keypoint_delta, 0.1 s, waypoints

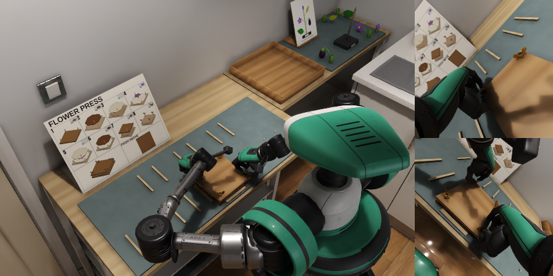R 138 1112 907, 1 100 0, -83 1 55, 11, tips 18 29 106, 17 66 107, 7 43 74, -10 40 66, -21 39 60. L -49 1125 912, 0 100 -1, 49 -1 -87, 7, tips 18 -31 107, 18 -63 108, 6 -44 74, -10 -40 66, -22 -39 60. Base. Camera 1173, 0 71 70, 100 0 0

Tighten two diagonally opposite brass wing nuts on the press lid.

R500497501500500507493499492t500500500i500500501m500500500r500500499l500500500 L499500500493501503509501500t499500500i500500500m500500500r500500500l500500500 B500500500
